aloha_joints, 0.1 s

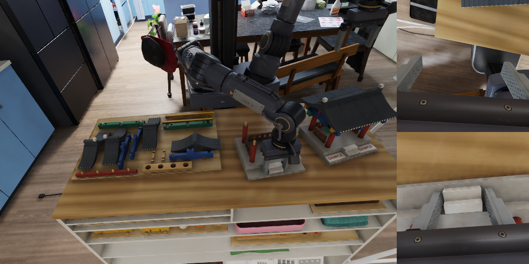R joints -8 76 36 44 -54 81 39, 624 6 25, -2 -1 -100, 0 -100 1, 58. L joints 1 -5 -10 94 -20 87 -10, 340 372 287, 0 0 -100, 0 -100 0, 110. Torso joints 539. Base. Camera 1066 -274 650, -73 5 -68, 14 99 -8
[0.015, -0.087, -0.170, 1.643, -0.358, 1.520, -0.178, 1.00, -0.143, 1.329, 0.626, 0.762, -0.948, 1.416, 0.675, 0.53, 0.539, 0.000, 0.000, 0.000]

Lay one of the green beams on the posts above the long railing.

[0.015, -0.087, -0.170, 1.644, -0.358, 1.520, -0.178, 1.00, -0.145, 1.323, 0.627, 0.759, -0.945, 1.423, 0.673, 0.53, 0.539, 0.000, 0.000, 0.000]
